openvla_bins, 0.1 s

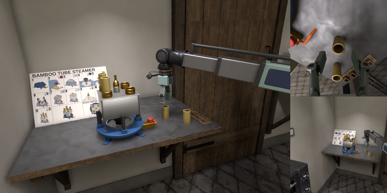R 106 16 969, 4 95 31, 48 -29 83, 58. Base. Camera 430, -5 -95 -31

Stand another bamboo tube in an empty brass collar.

128 128 128 128 128 128 153 128 128 128
